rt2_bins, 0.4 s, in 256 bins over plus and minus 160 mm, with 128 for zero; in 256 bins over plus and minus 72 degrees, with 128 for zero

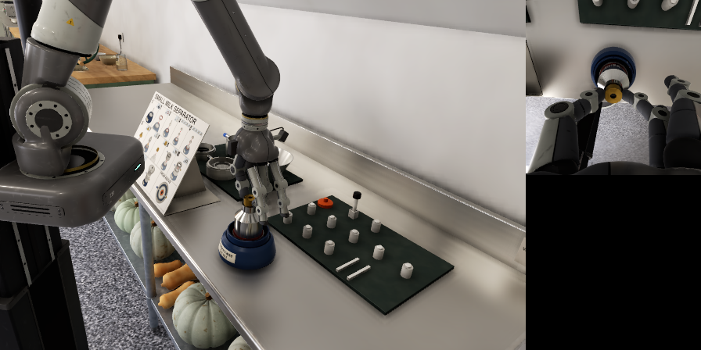R 412 166 173, 0 0 -100, 67 -74 0, 26, tips 0 -26 175, 30 94 177, 0 23 178, -30 95 177. Base. Camera 489 -637 620, -6 90 -44, 99 9 6

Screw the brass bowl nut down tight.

0 128 128 129 127 127 46 236 128 128 128 128 128 128 128 128 128 128 128 128 128 128 128
